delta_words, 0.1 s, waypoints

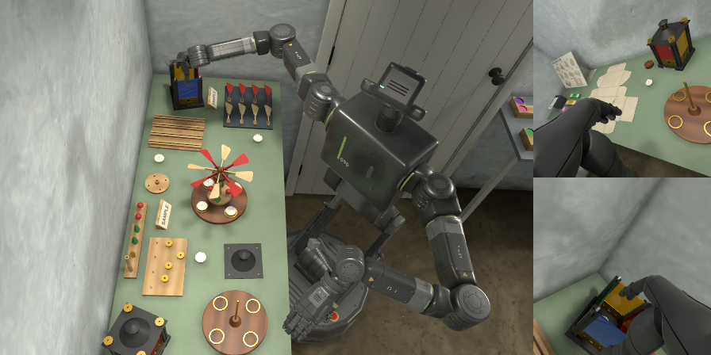R -196 1329 1415, -9 99 5, -38 -8 92, 83, tips 15 -1 125, 23 96 127, 6 99 125, -10 40 67, -22 39 60. L 222 1234 433, 0 100 0, 74 0 67, 96, tips 15 12 123, 21 -106 124, 4 -106 125, -13 -107 122, -28 -104 102. Base. Camera 1521, 8 81 57, 99 -10 0

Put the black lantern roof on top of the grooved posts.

R up 31 near 30 tipaway 1 tipright 1 close 16t500511500i500496498m500488500r500500500l500500500 L right 0 tipaway 0 B500500500
